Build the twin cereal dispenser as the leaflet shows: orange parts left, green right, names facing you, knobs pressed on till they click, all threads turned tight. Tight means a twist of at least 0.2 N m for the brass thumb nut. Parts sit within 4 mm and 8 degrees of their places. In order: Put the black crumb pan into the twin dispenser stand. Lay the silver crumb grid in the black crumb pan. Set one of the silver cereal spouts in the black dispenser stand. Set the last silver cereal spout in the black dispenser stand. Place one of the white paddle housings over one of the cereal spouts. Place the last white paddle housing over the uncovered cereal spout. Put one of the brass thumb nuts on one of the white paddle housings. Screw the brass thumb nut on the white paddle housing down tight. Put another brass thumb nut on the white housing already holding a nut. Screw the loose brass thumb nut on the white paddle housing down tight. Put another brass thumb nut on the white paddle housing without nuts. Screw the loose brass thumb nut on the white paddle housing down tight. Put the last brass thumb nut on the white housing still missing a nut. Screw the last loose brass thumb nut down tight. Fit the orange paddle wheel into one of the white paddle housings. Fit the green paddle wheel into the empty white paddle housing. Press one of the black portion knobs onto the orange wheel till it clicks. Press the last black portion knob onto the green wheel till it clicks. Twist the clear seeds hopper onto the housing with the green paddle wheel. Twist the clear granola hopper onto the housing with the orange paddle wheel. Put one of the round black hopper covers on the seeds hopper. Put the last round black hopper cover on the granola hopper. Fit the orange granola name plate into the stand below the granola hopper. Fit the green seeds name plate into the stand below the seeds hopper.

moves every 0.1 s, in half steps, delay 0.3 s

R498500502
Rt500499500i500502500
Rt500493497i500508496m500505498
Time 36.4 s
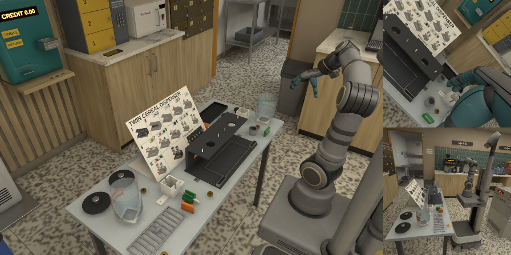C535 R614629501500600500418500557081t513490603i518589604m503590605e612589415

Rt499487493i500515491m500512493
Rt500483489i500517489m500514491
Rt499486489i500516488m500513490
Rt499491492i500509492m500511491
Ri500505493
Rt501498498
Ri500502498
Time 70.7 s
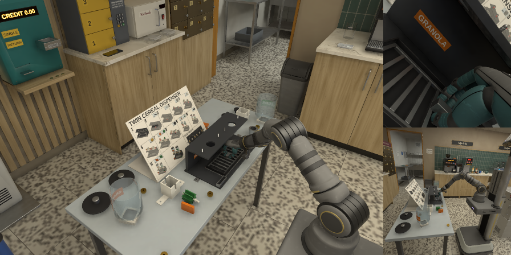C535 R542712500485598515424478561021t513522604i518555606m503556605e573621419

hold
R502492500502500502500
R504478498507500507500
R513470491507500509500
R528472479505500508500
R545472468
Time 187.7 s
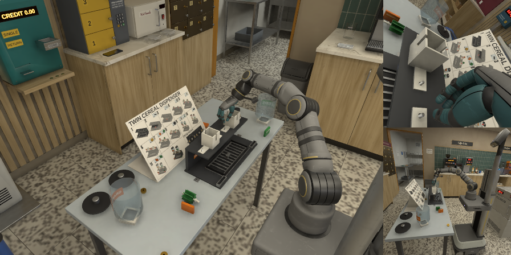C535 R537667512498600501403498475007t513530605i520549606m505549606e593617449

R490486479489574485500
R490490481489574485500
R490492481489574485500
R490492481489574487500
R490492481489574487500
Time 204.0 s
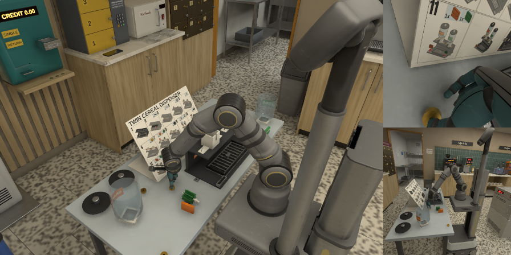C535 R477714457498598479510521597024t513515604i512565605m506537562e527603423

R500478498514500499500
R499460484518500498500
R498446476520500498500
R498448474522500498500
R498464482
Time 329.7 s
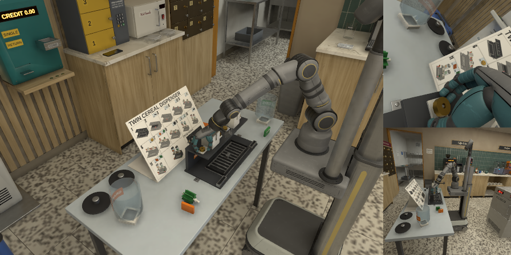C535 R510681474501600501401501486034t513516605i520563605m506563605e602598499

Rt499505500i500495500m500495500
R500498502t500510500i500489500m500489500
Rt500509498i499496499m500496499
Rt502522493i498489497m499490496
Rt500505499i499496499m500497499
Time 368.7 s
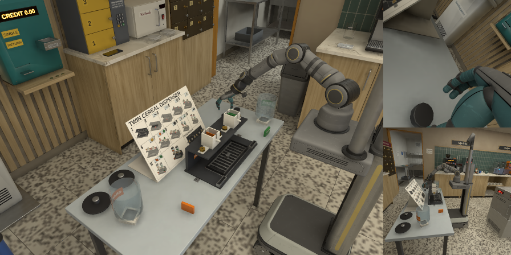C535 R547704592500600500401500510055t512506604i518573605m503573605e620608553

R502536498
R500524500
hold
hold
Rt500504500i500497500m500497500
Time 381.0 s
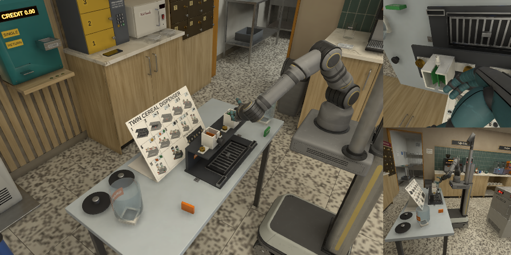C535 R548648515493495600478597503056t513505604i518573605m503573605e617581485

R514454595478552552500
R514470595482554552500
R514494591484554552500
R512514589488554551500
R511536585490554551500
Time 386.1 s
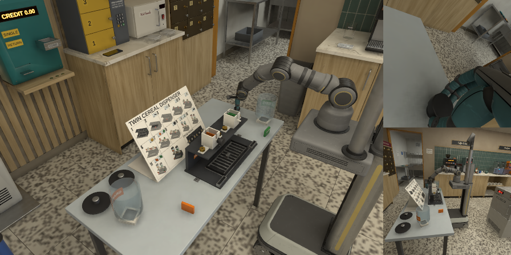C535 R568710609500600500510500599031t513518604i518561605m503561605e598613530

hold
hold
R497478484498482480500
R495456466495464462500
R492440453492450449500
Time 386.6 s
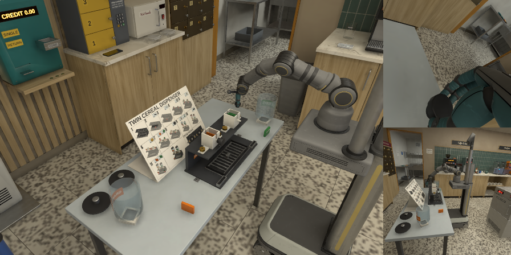C535 R568703609500600500510500599031t512517604i518561605m503560605e600608529

R496438450489446447500
R496440448489446447500
R496440448491446447500t503519496i499487497
R495442446491448447500
R495442446491448445500
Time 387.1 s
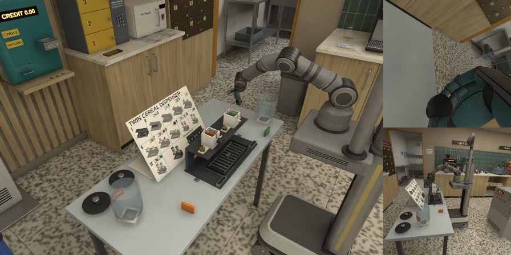C535 R568693601531595500480507598031t512517604i518561605m503560605e602600525

R497442446491448445500
R498442448491448447500
R497442446489448447500
R497444446489448447500
R499444446491448445500
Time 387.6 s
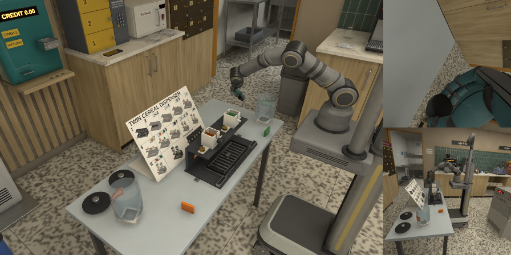C535 R568679589565575515449528581031t513518605i518561605m503560605e604593518

R501444446491446445500
R501444446491446445500
R501444446491448447500
R503444446491448447500
R503446446491448447500t501519495
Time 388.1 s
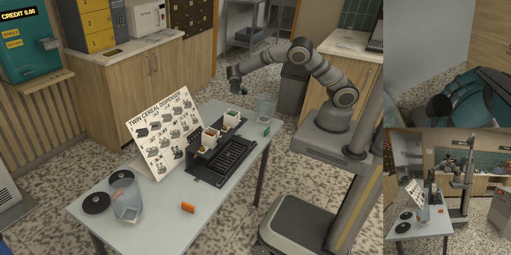C535 R568665577579545542438558553031t513518605i518561605m503560605e607588512

R505450443493448444500
R505458441495450444500
R507470441497450444500
R507482441499450444500
R509496439501450444500
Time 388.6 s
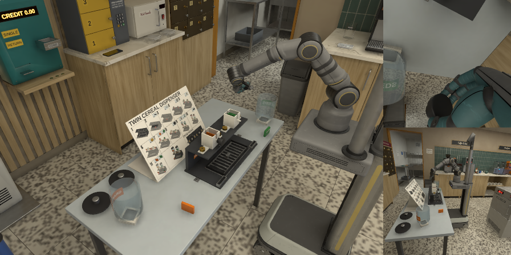C535 R568652565568517572453584525031t513518605i518561605m503560605e613582506

R509508437505450445500
R508520435507450445500
R508530435509450445500
R508538433511450445500
R510542433513450445500
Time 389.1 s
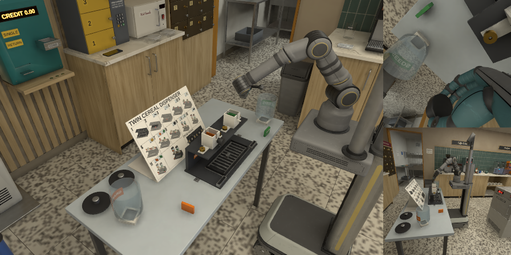C535 R569649552536492593486598513031t513518605i518561605m503560605e615580500

R510542433513448447500
R510542435511448447500
R511542437511450447500
R511542439511450445500
R511542439513450445500
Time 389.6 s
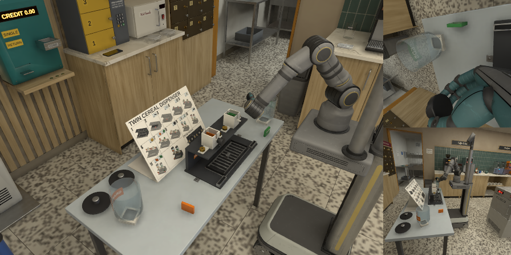C535 R569658536489477597522594525031t513518605i518561605m503560605e613583492

R511540439513448447500
R509538439511448447500
R507538441511450447500
R496536452512454449500
R485534467510460457500
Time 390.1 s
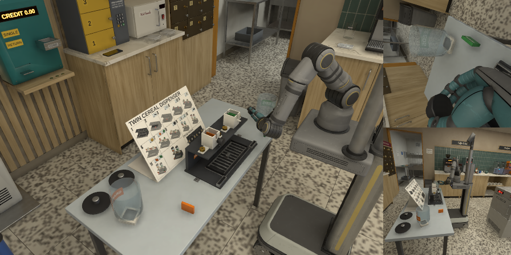C535 R570667521443483580544576548031t513518605i518561605m503560605e612586484

R471524494506474471500
R465514513
R474504520500496498500
R487502513500498500500
hold
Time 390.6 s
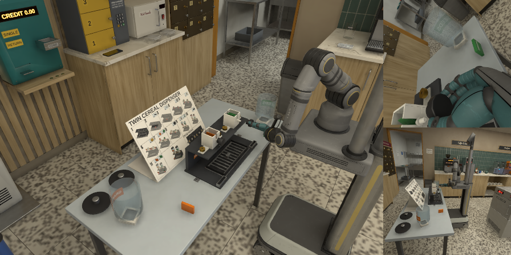C535 R566675512419501559549556567031t513518605i518561605m503560605e610589482

hold
R500498502
hold
R496498502500498500500
R492498505500496502500
R493500507
R493500509
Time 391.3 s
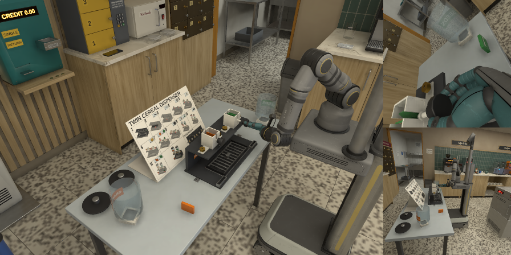C535 R563676514418501558548555568031t513518605i518561605m503560605e610589482

R495500508
R493498509
R493498509
R491498509
R493500507
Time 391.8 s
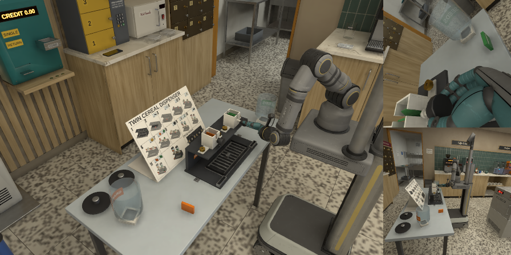C535 R561676515417501556547556568031t513518605i518561605m503560605e609590483

hold
hold
hold
R496498504t502529490i499480494m501491498
R493498509t504538483i499473490m501488496
R489498511
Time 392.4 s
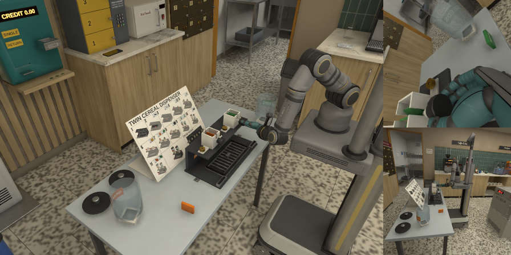C535 R560676516417501556547556568031t513518605i518561605m503560605e609590483

R489500511t505539482i497471489m501485495
R489500511
R489500511t508539482
R489498511t509538483
Rt510537483i492475490m499486495
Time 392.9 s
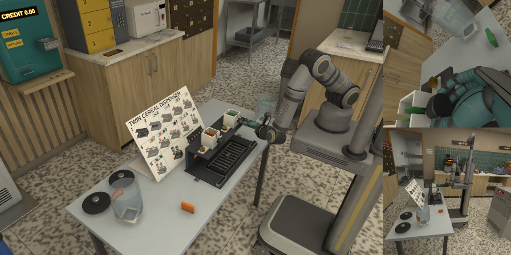C535 R558676517417501556547556568028t509519604i524559605m504560605e608590484

R491498509t510535485i492476491m499487496
Ri496476491
Rt508537484
Rt505537484i501475491m502490497
R495498508
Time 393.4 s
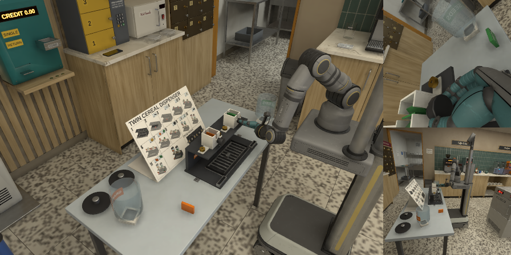C535 R558676517417501556547556568029t514517605i516560605m502558605e608590484

R500498504t503535485m501491497
R504498502
R510498497t502534486i498476492
R510498495
hold
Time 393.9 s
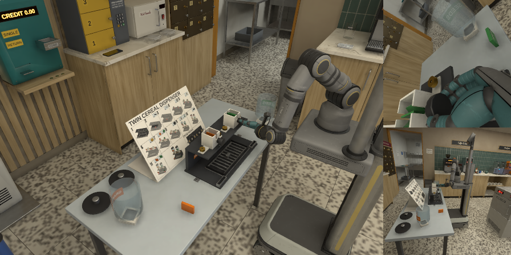C535 R558676517417501556547556568029t515518605i518560605m503558605e608590484

Rt501530489i501479493m501492498
Rt501532488i501477493
Rt501533487i500476492m502491497
Rt501532488
Rt501531488i499477492
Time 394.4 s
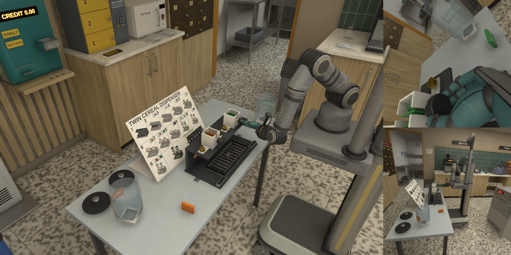C535 R559676517417501556547556568029t515518605i518561606m503558605e609590484

R500500502
R498500504t500521494i500485496m501494498
Rt500505499i500496499m500499499
Rt500499500i499501500m500501500
Rt500499500i499501500m500501500
Rt500499500i499502500m500502500
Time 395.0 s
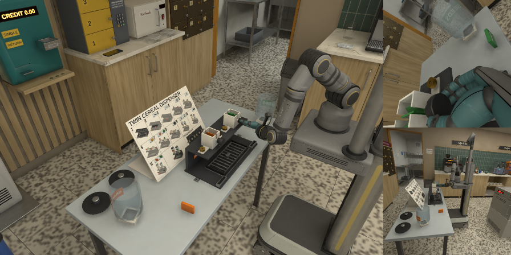C535 R559676517417501556547556568031t515517605i518561606m503559605e609590484

Rt500498500i500502500m500503500
Rt500494500i500506500m500507500
Rt499490500i501510500m500511500
Rt499492500i501508500m500508500
Rt499496500i501503500
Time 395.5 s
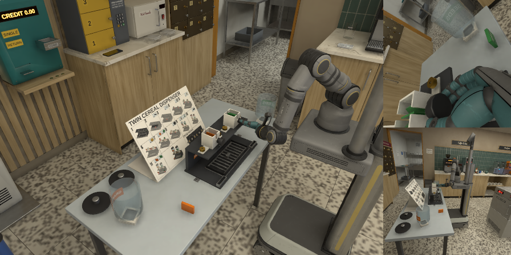C535 R559676517417501556547556568039t515514605i517565606m503564605e609590484

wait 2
R504498500t499501500
R519496488
R534494477
R544494470
R540494474
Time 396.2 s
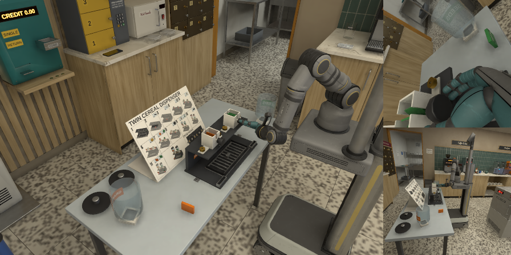C535 R559675517417501556547556568053t513507605i518572606m503571605e609590483

R527496486
hold
hold
hold
hold
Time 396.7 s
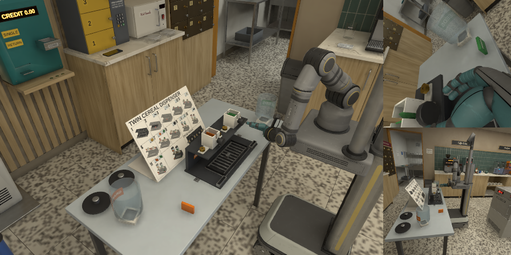C535 R567674511417501556547556569052t513507605i518572606m503571605e612588481

R510490519492524495500i500501500m500499500
R519482536483548491500t500506500i500495500m500493500
R524474548475566488500t500511500i500490500m500488500
R524474550473568488500t500511500m500488500
R523474552473568488500t500511500i500489500m500494500
R523474554475568488500t500504500m500495500
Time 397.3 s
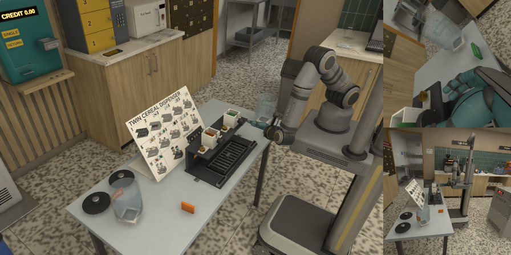C535 R570673515429507570560558555047t513510605i518570606m503568606e613585486

R523474556475570488500t500504500i500494500
R523472556475570488500t500504499i500495499m500497499
R523472558473570488500t501514496i500490497m500494498
R523474558473568488500t500501500i500500499m500499500
R525474560473568490500
